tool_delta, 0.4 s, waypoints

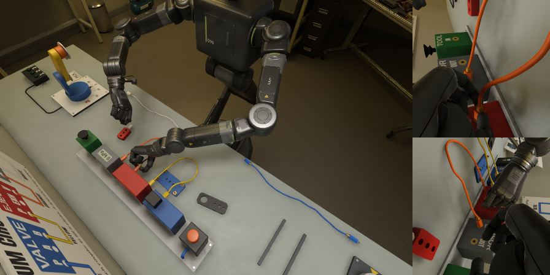R -383 691 560, -45 71 -55, 77 -1 -64, 15, tips 18 26 107, 17 68 108, 6 43 74, -10 40 66, -21 39 59. L -280 749 366, -47 65 -60, 79 0 -62, 2, tips 19 -36 106, 19 -60 108, 7 -45 63, -10 -43 56, -22 -42 51. Base. Camera 796, -1 82 57, 100 1 0

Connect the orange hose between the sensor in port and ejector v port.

R500500500500500500499i500500500m500500500r500500500l501500499 L497504505499500500498t502477485i504523484m500500500r500500500l500500500 B500500500
